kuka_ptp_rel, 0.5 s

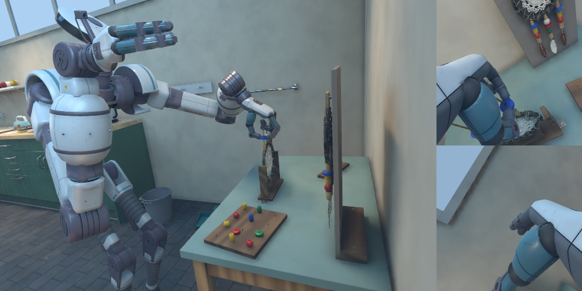R joints 68 14 4 132 19 -82 101, 739 -226 596, 73 68 3, 68 -72 -9, 119, tips 21 -14 152, 30 130 154, 6 130 155. L joints 76 52 -41 122 41 -94 57, 702 256 237, 1 0 -100, -99 -17 -2, 10, tips 24 -37 133, 26 -77 135, 8 -56 79. Torso joints 424. Base. Camera 1161 -660 501, -58 77 -25, 81 57 -13

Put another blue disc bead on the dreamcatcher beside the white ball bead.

L: PTP_REL {A1 -1.85, A2 0.10, A3 -0.46, A4 -0.27, A5 -1.56, A6 1.72, A7 0.23}
L: GRIP(9.7)
L: SET_thumb({thumb_x -0.9, thumb_y 5.0, thumb_z 1.9})
L: SET_index({index_x -0.1, index_y -5.1, index_z 2.0})
L: SET_middle({middle_x 0.5, middle_y 0.0, middle_z 0.2})
